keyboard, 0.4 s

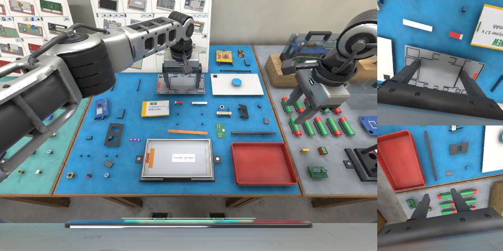R 290 362 272, -1 100 0, -5 0 100, 52. L -23 448 465, 0 100 0, -100 0 0, 102. Base. Head 0 58. Camera 473, 0 85 53, 100 0 0

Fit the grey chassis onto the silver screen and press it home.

L> r27 s31 x4
